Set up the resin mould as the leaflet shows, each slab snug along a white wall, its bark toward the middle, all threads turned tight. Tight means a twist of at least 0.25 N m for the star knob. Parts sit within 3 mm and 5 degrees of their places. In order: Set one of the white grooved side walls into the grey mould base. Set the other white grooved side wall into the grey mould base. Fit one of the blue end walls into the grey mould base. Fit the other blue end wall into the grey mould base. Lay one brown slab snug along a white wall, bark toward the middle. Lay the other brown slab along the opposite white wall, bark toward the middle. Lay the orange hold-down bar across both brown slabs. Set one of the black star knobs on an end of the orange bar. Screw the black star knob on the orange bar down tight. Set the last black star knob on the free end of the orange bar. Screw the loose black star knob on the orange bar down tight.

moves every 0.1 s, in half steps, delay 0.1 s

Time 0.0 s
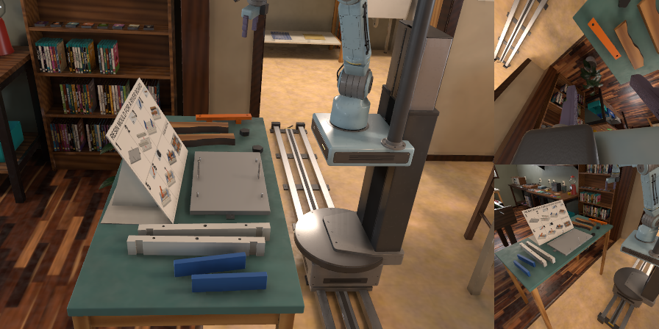C529 R508596681494599515457511410072e582546633

hold
B500503500
B500511500
B500523499
B501534498
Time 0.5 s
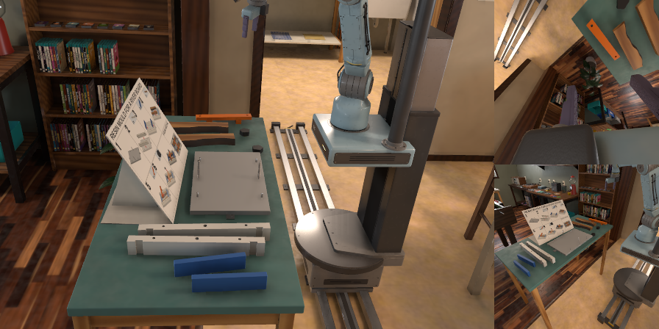C529 R508596679494599515457511410072e582546632

B501544498
B501552498
B501557498
B500562498
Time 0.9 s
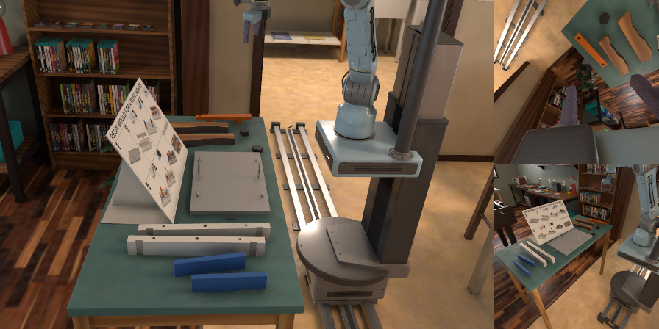C529 R510596659494599515457511411072e583546614

B501564498
B501564498
B500561498
B500556498
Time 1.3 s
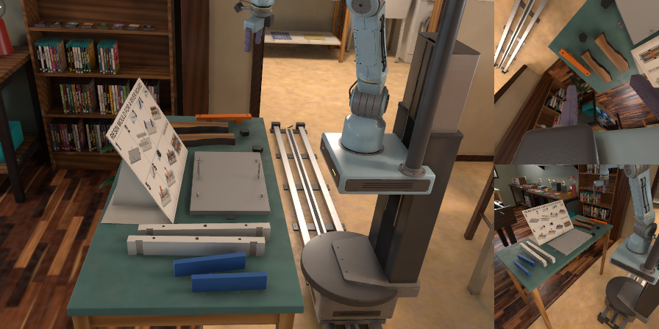C529 R511596632494599515456511411072e585546586

B501551498
B501543498
B500534499
B499522499
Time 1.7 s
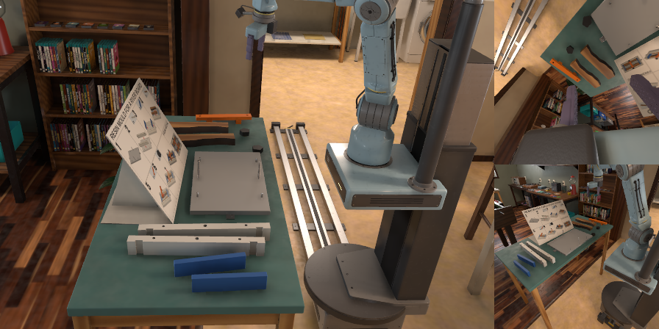C529 R513596611494599515456511411072e586546564

B500511499
hold
hold
hold
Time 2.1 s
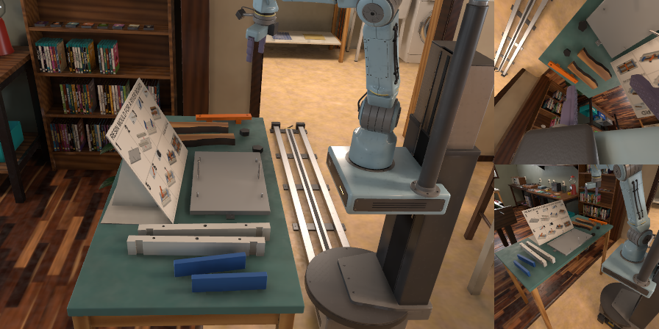C529 R513596608495599515455511411072e586546558

hold
hold
hold
E497499
E479494
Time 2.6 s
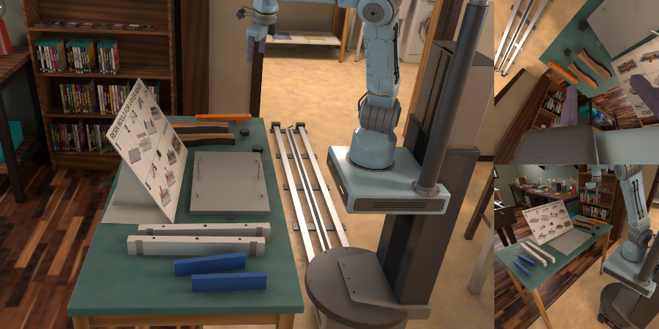C529 R513596608494599515455511411072e586546558

E450485
E423477
E414474
E427478
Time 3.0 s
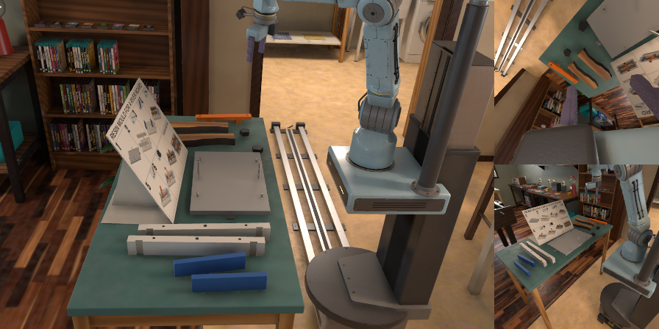C529 R513596608494599515455511411072e586546558

hold
hold
hold
hold
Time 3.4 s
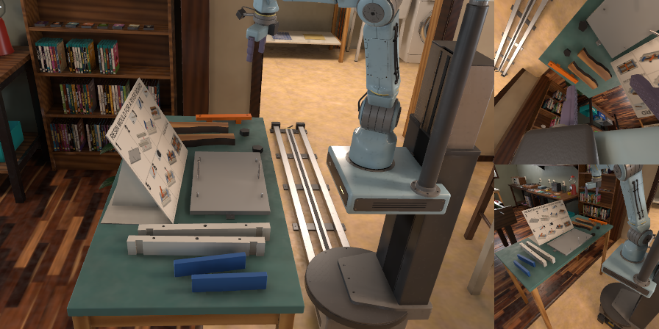C529 R513596608494599515455511411072e586546558

hold
hold
hold
R498506488500490498500
R496514474498480498500
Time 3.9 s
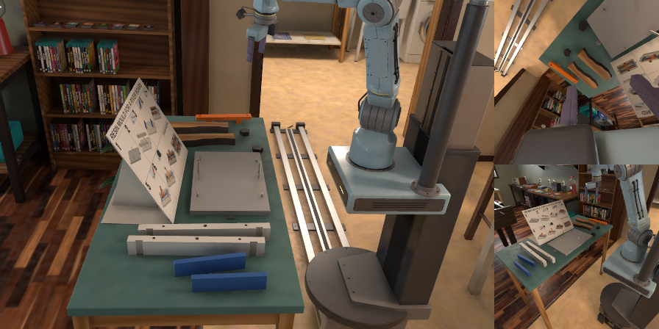C529 R513596608494599515456511411072e586546558

R492524456496466496500
R490532442496454494500
R488536432498446494500
R486540428498442492496
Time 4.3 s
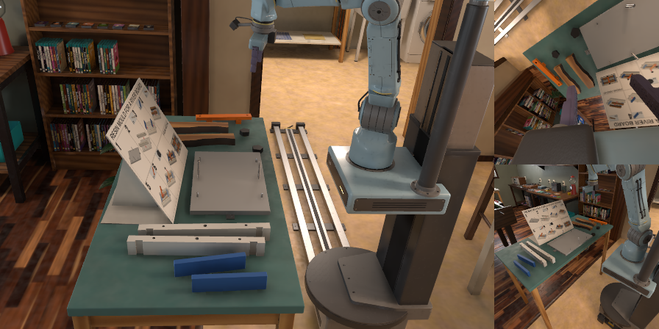C529 R511602597494599511483510402072e588545559

R486540426498442492500
R486542426498442492496
R488540426500440492500
R486542424500440490500
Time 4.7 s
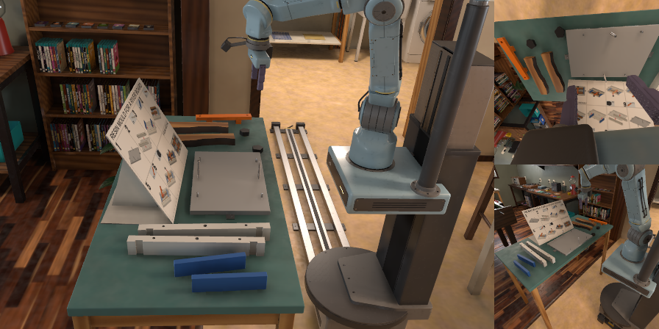C529 R508611581496600509528509404067e589545559

R486540426502440492500
R486540426502440492500
R486540426502440492497
R486542428504442492500
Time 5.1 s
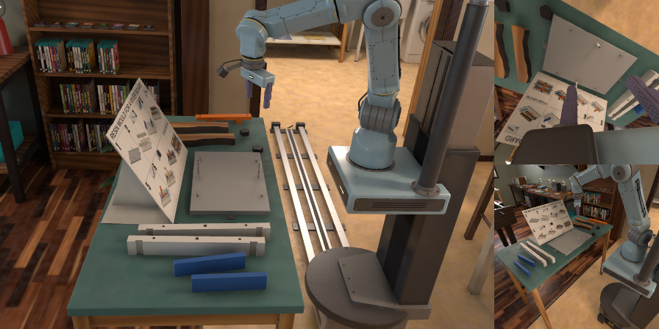C529 R505620565499600509568508427066e585548555

R486542428506442494500
R484540426506442496500
R486540428506442496500
R486540428506440496497
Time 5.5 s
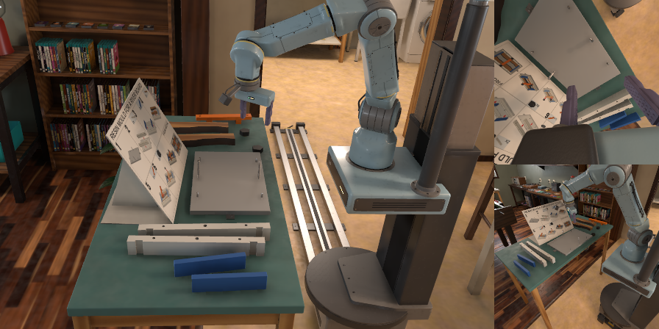C529 R502629549498599514593507463064e581552548

R486542428506440496500
R484542430508442498500
R484542428508440498500
R484540426508440498500
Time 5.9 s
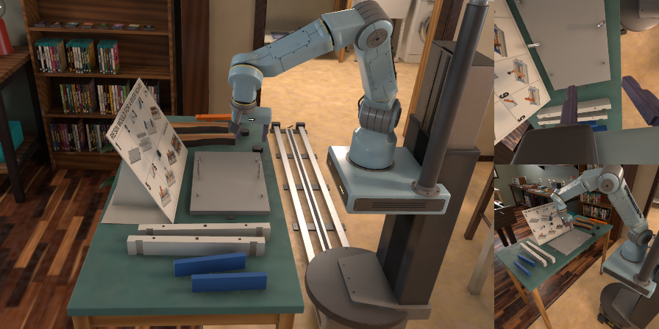C529 R499636535494598517600505502061e577558542

R482540428508442500500
R484540426508442502497
R484540424506440504500
R482540426506442504496
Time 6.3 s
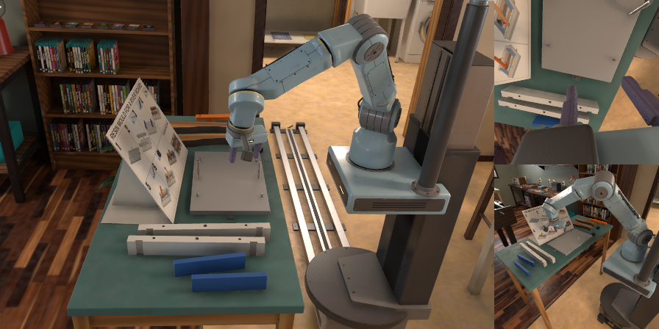C529 R495646517485597520586503551059e573565535

R482542426506442504500
R482542426506440506500
R482540426506440508500
R482540424506442508497
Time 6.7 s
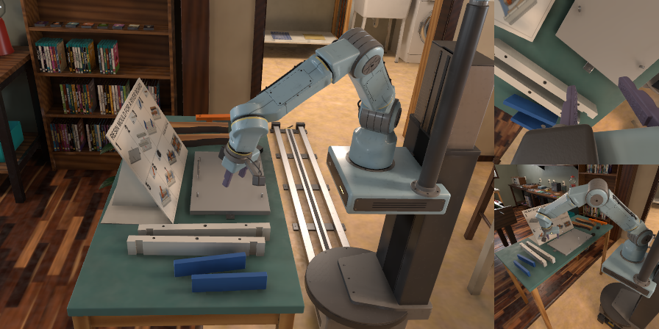C529 R492654503475596516560502580057e570572529

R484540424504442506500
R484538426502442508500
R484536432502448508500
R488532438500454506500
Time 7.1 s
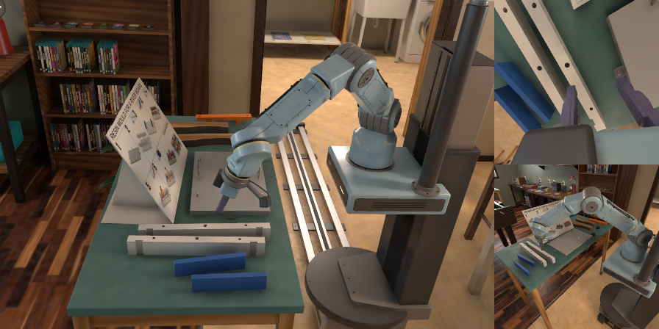C529 R488663486465593506519501598054e566580524

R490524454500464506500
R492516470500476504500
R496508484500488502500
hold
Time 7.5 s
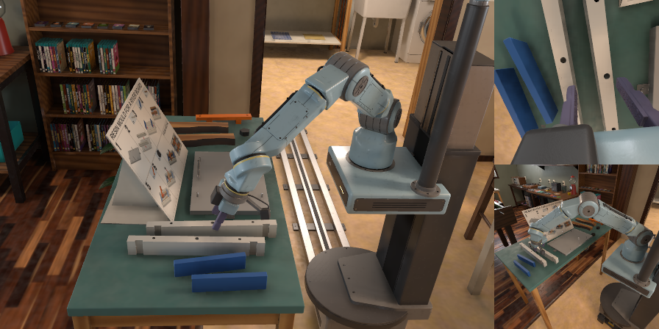C529 R486669475461592497491500600054e563585522

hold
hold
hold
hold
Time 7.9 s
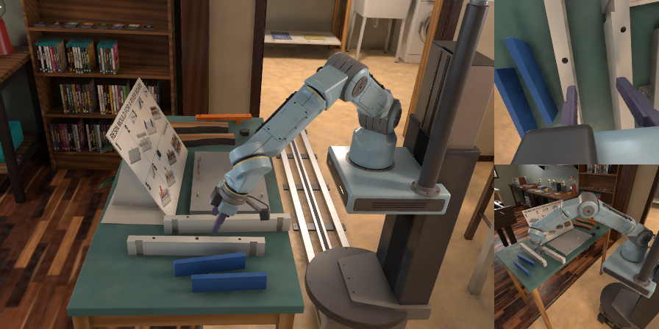C529 R486669475461592496490500600054e563585522

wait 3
R514498514
R528496530500500498500
R542494544
R550494550500500496500
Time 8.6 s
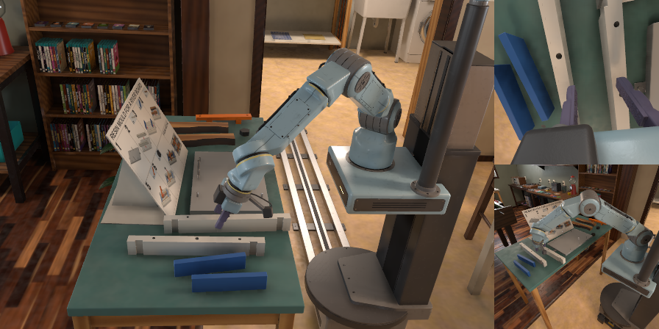C529 R489668478461592496490500600054e564582524

R544494544
R530496532500500498500
R516500518500500498500
hold
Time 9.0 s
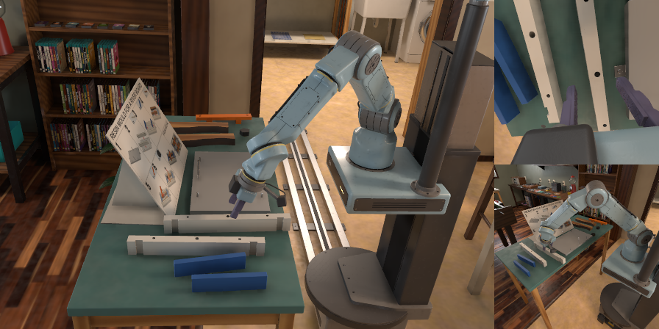C529 R497667486463593496490500600054e570573528

hold
hold
hold
R494512504500500500493
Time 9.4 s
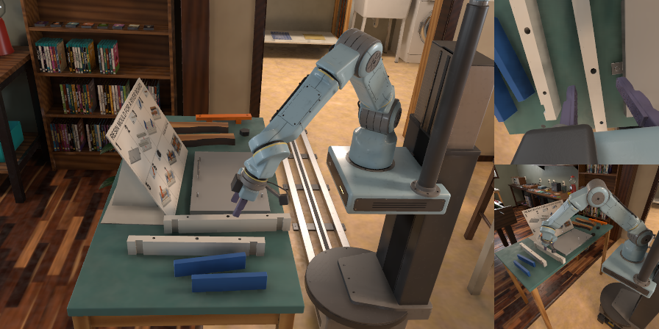C529 R498667488463593496490501600054e570572529

R488526506502500500486
R482538508
R482542508500500500490
R484540506
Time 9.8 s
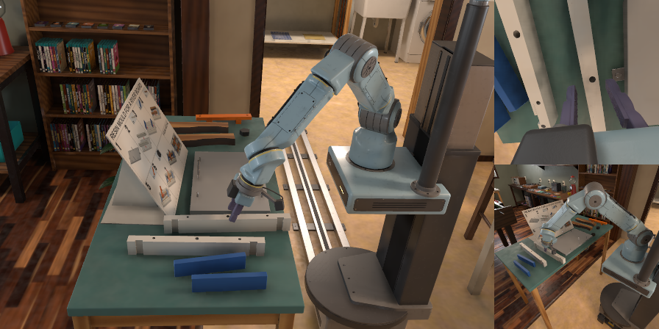C529 R495673489463593497490500600038e567575528

R488530504500500500491
R492516504
R498504506500500500481
R500500504
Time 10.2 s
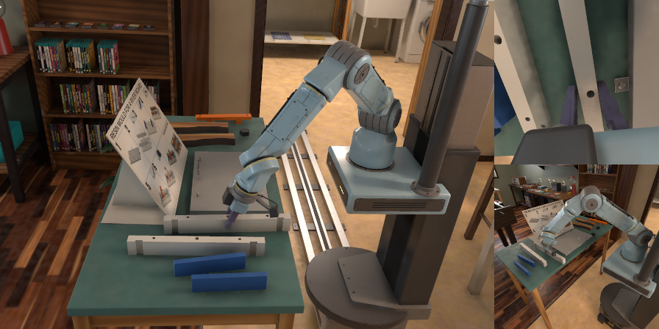C529 R493679490463593497490500600026e564579527

R500500502
hold
R500500502
hold
hold
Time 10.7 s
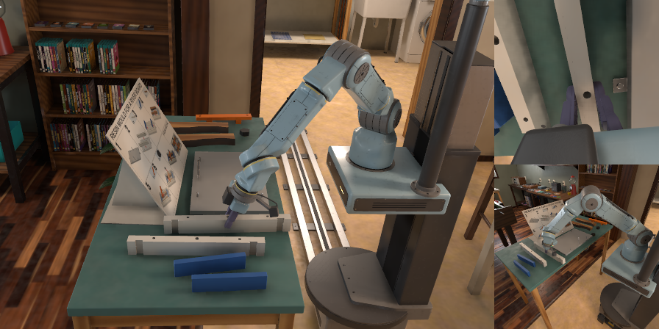C529 R493679491463593496490500600023e563579527

R500480500
R502460502
R506436508500494500500
R514422518500488500500
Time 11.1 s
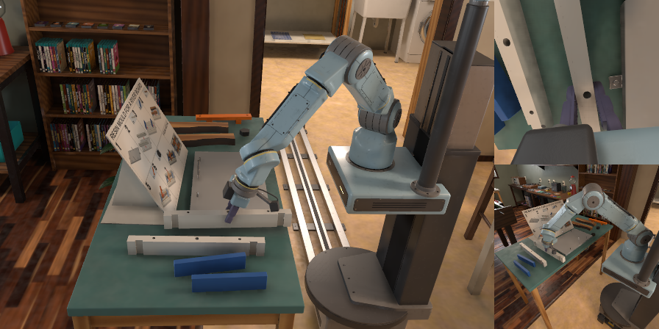C529 R493675491464593497490500600023e565576528

R526422534500478500500
R534434546500470500500
R532450556500464500500
R524464560500462500500
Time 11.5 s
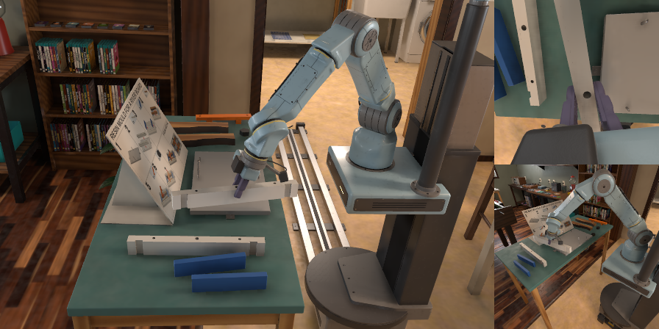C529 R499658499465593490472500596023e569563541

R506476564500458500500e490464578
R490482566500456500500e480476576
R476490568498454500500e468486574
R466496566498456500500e460496570
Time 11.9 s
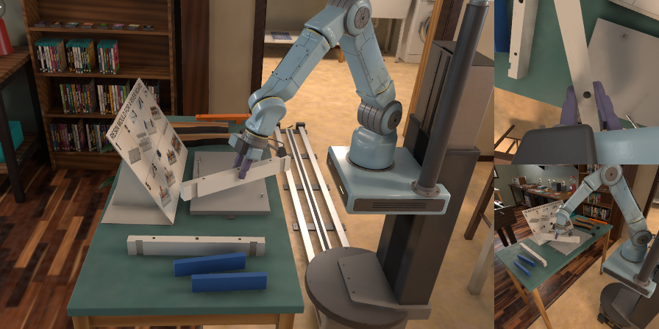C529 R500654513470593479442500582023e567554558

R458500564500456500500e454506566
R452504566500454500500e450514568
R450504566500454500500e444522574
R446506570500452500500e442528580
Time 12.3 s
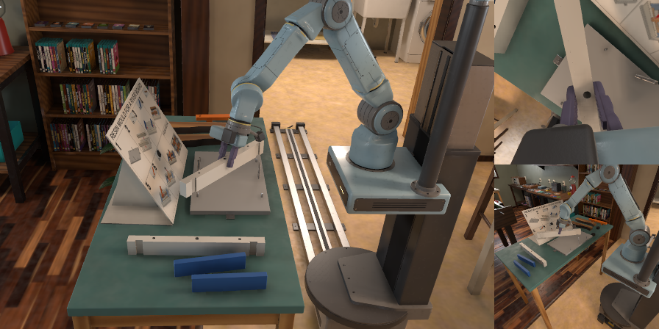C529 R490654528479593470418500558023e557555573

R440506574498450502500e440536580
R438508576498448502500
R440508574500448500500
R446506568500454500500
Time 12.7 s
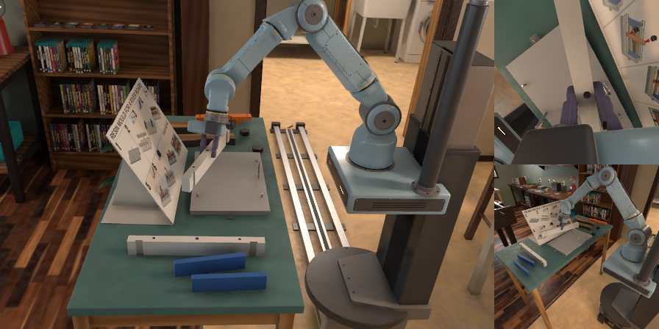C529 R477656543492593464403500523023e544563590

R454504560498460502500
R466504546498470502500
R476502530500480500500
R488500512
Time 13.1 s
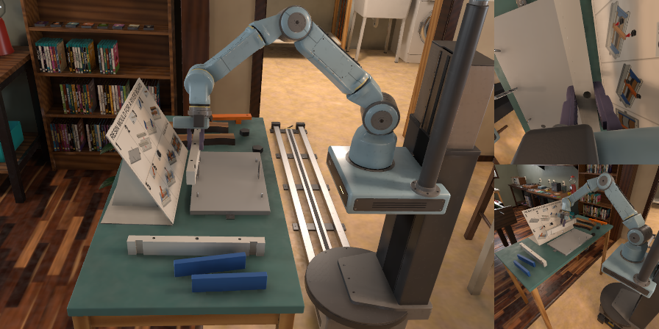C529 R468658555502593463400500496023e535572600

hold
R500500500500500502500
hold
hold
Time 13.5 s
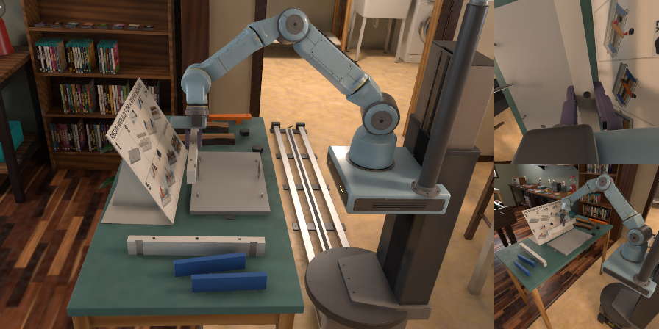C529 R467658556502593464400500493023e534574601

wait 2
R502498500
R506498496
R510498494
R510498494
R508500496
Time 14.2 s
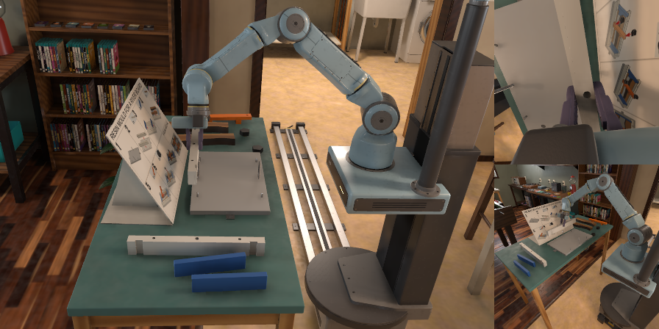C529 R469658555502593464400500493023e534573601

R508500494502500500500
R508498494
R510498494
R510500496500500502500
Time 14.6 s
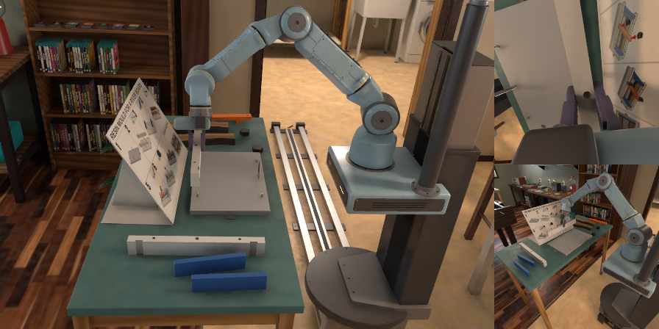C529 R470658554502593464400500493023e535572600

R508498494
R506500496
R504506498
R502510500
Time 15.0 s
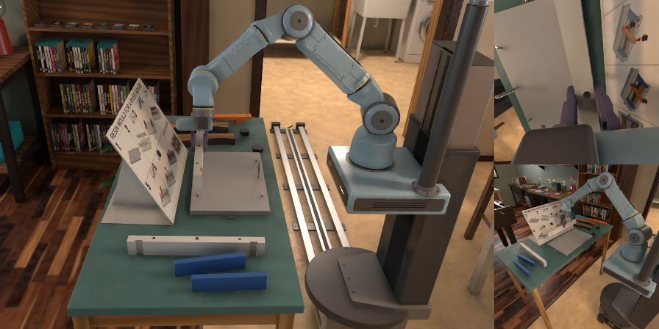C529 R472658553502593465400499493023e536571600

R500510500
R500508500
R500508500
R500508500
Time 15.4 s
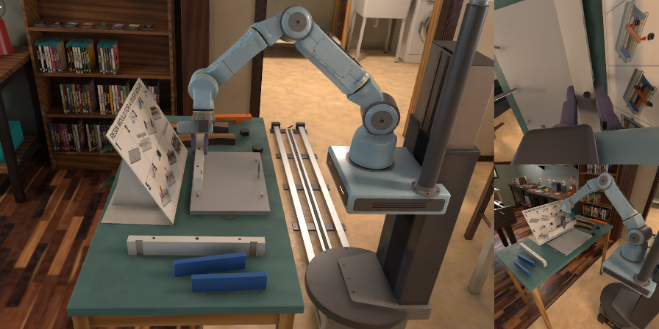C529 R472660553502593464400499493023e535572600

R500510500
R500510500
R500508500
R500508500
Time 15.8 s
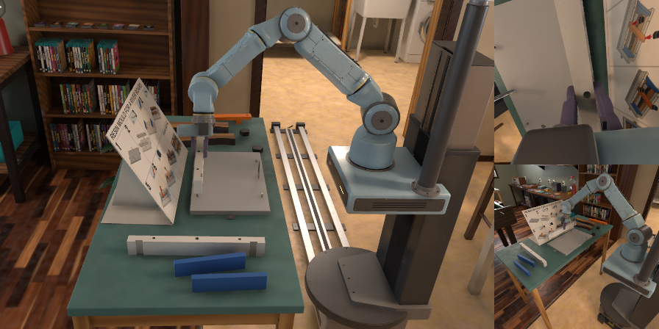C529 R472663553502593464400499493023e534573600

R500510500
R500510500
R500508500
R500508500
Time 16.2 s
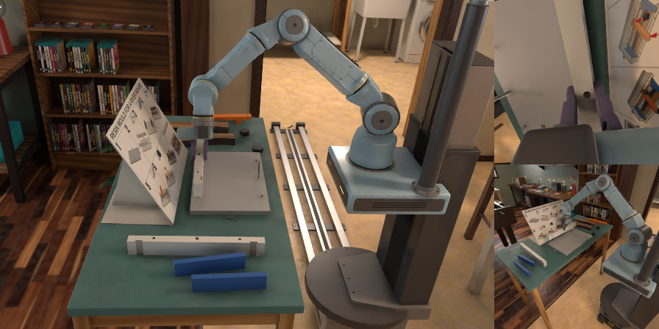C529 R472665553502593464400499493023e534574600

R500510500
R500510500
R500508500
R500508502
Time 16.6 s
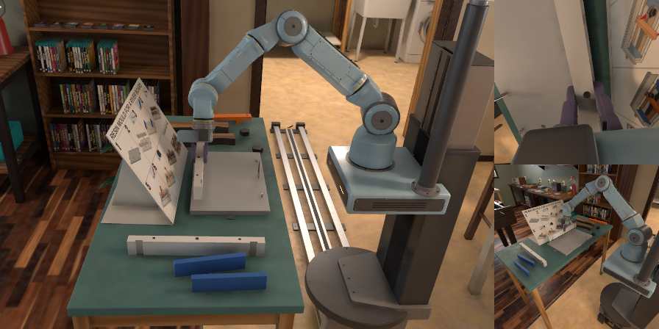C529 R472668553502593464400499493023e533575600

R500508502
R500510500
R500510500
R500508500
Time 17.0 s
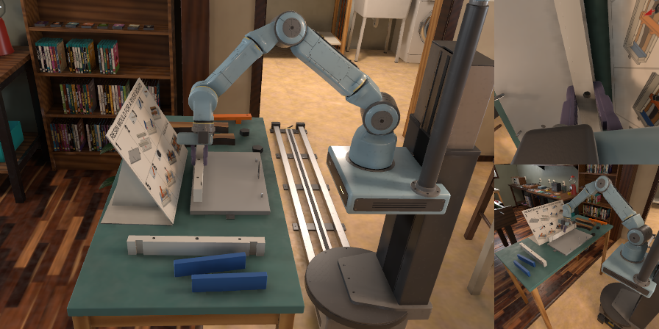C529 R472670553502593464400499493023e532576600

R500508500
R500508500
R500508500
R500508502
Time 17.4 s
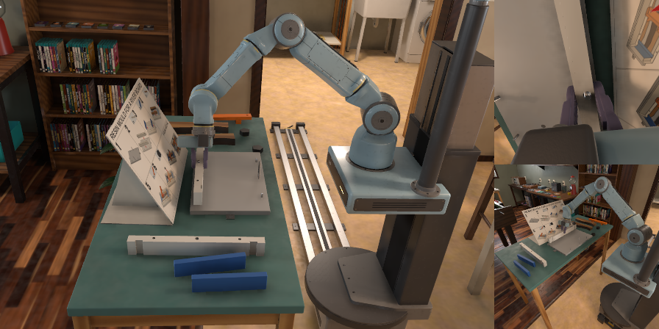C529 R472672553502593464400499493023e531577600

R502510500
R502508500
R500506500
R500504500
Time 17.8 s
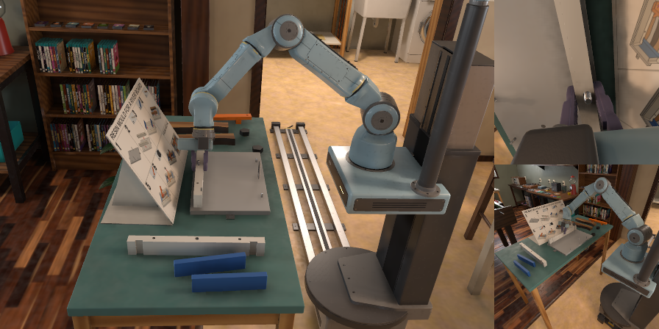C529 R472675553501593464400499494023e530578600

R500504500
hold
hold
R500502500500500500514
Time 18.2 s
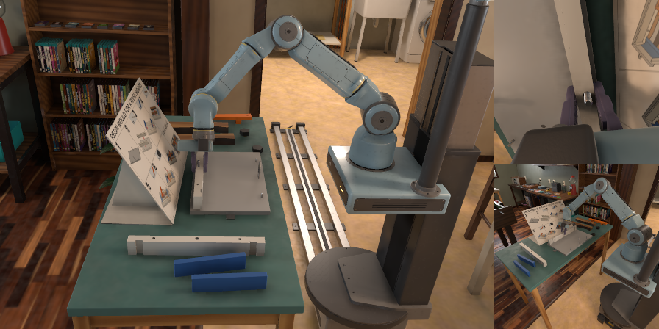C529 R472676553501594465400499493023e530579600

hold
hold
hold
R502498502
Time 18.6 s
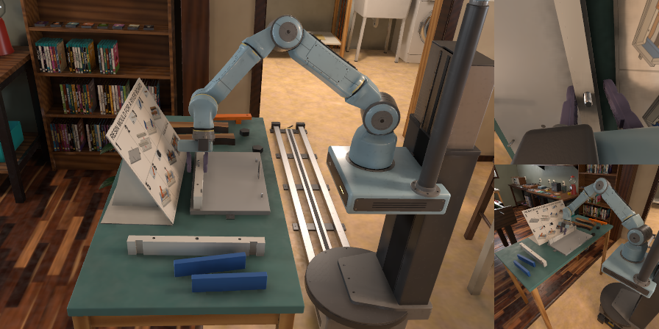C529 R472676553502594465400499493037e530579600

R506484506
R508468512500500500505
R506456514500502500500
R504452510500504500505
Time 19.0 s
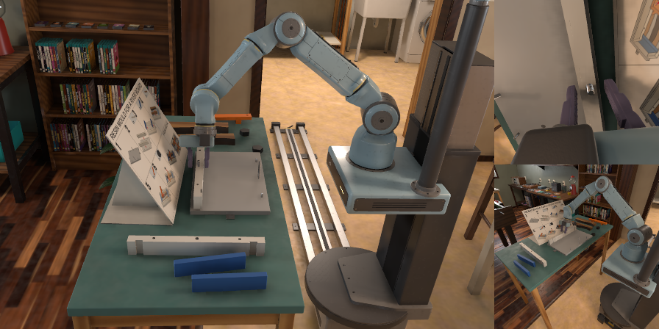C529 R473671555501594465400499494041e531577601

R502464494500510500500
R502480472500516500500
R504492444498526498500
R506496422498536500500
